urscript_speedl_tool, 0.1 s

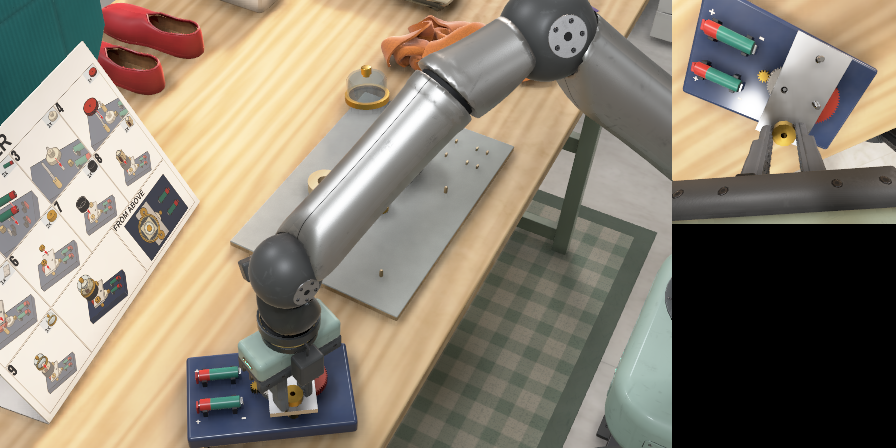R -50 952 626, 0 100 0, 80 0 60, 24. Base. Camera 1027, 0 73 69, 100 0 0

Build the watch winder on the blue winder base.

speedl(in_tool([0.000, 0.000, 0.000, 0.01, 0.00, 2.04]), a=5)
rq_move(255)
set_base([0.000, 0.000, 0.00])
